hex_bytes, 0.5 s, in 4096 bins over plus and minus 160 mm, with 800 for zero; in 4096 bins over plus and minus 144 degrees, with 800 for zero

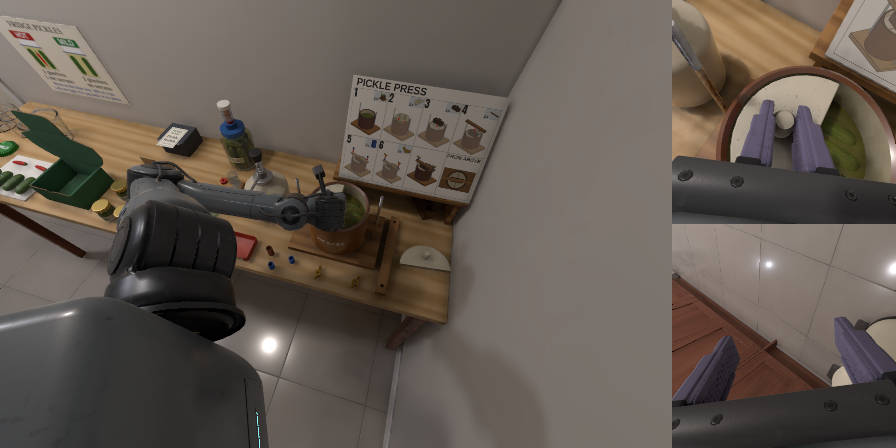R -145 953 -278, -64 77 -7, 76 64 11, 94. L -30 636 502, -7 67 74, 100 0 9, 21. Base. Head 75 57. Camera 1611, 0 84 54, 100 0 0

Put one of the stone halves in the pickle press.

80080080080080080000078A804866800800800FF1800800800800800
